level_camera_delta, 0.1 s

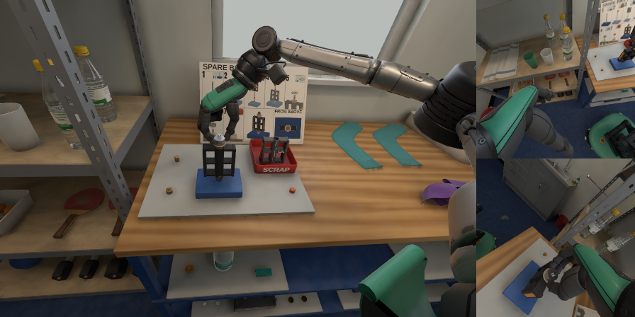R -29 265 412, 1 100 -1, -97 1 -25, 20, tips 14 29 124, 24 65 125, 6 62 125, -10 40 63, -21 39 56. L -464 83 48, 40 91 -14, 33 -29 -90, 96, tips 15 12 123, 21 -106 124, 4 -106 125, -13 -107 122, -28 -104 102. Base. Head -28 32. Camera 1292, 4 63 78, 100 -7 0

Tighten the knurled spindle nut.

R502500500500553500485t502510498i499494498m500492497r500500497l500501499 L501500499500500500500 B500500500
